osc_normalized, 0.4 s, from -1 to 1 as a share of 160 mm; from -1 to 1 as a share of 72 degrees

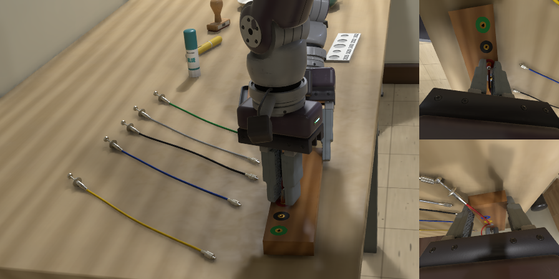R 484 -170 22, -13 53 -84, -97 -25 -1, 60. L 464 -39 36, 1 0 -100, 100 -8 1, 14. Camera 189 667 489, 42 -79 -44, -90 -42 -10

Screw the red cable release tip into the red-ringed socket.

[0.000, 0.000, 0.000, 0.000, 0.000, 0.000, 0.02, 0.006, 0.013, -0.004, -0.004, 0.001, 0.553, 0.70]
